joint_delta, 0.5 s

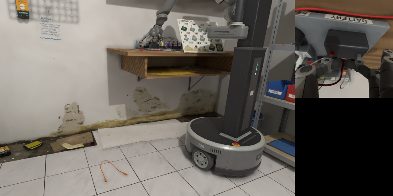R joints -49 42 -24 105 -49 18 -6, 685 226 917, 57 -16 -80, 24 97 -2, 3, tips 0 -16 160, 30 109 170, 0 10 161, -30 106 170. Torso joints 770. Base. Camera -717 1423 928, 74 -61 -28, -63 -78 3

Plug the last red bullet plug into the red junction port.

R544459565492516582405515t500494498i500516487m500510500r500519486 B500500500
